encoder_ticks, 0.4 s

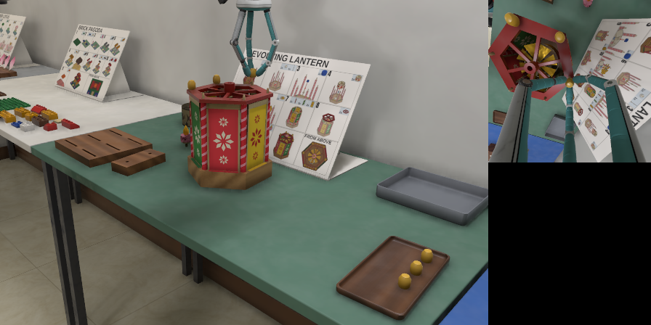R joints 93 58 -81 93 90 -99 63, 615 -392 245, 0 0 -100, 88 -47 0, 15, tips 0 -13 199, 12 7 199, -12 7 199. Torso joints 329. Base. Camera -459 -789 448, 87 34 -36, 37 -93 1
3104,2704,1132,3108,3072,917,2769,15,0,-13,199,12,7,199,-12,7,199,329,0,0,2048

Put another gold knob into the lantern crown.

3092,2707,1117,3115,3066,942,2771,0,0,-9,198,5,4,196,-5,3,197,331,0,0,2048
